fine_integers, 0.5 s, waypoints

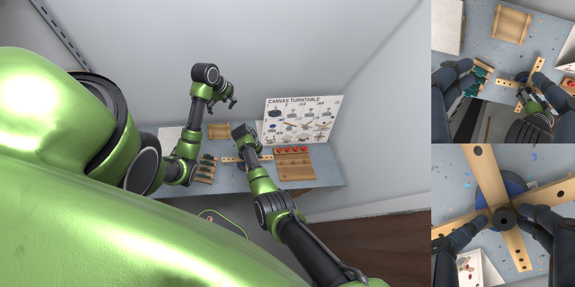R 499 84 95, -1 2 -100, -34 94 2, 39, tips 0 -29 145, 12 27 147, -12 27 146. L 537 292 334, 5 9 -100, 71 -71 -2, 74, tips 0 46 145, 12 -45 147, -12 -45 147. Base. Camera 88 36 979, 39 24 -89, 53 -85 0
49891,8352,9482,5366,-30886,-345,3858,0,-2866,14527,1152,2713,14656,-1151,2691,14644,53678,29209,33449,-28470,-11739,-1234,7372,0,4585,14546,1152,-4496,14697,-1152,-4497,14697,0,0,0

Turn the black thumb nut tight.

49918,8371,9361,22139,-22330,-11,3880,0,-2840,14522,1152,2641,14646,-1151,2701,14638,53686,29198,33451,-28457,-11733,-1247,7390,0,4576,14589,1152,-4531,14698,-1151,-4531,14698,1,-1,-1
